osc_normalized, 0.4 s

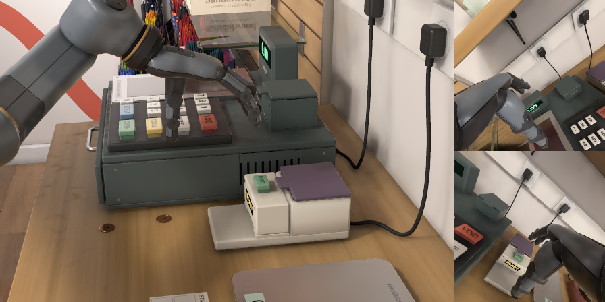R 547 -158 179, 22 0 -98, 98 0 22, 96, tips 17 -13 122, 29 106 123, 6 107 125, -18 107 121. L 590 139 359, 0 0 -100, -100 0 0, 96, tips 17 13 122, 29 -106 123, 6 -107 125, -18 -107 121. Camera 460 -1070 536, 11 91 -40, 99 -13 -3

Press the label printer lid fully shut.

done
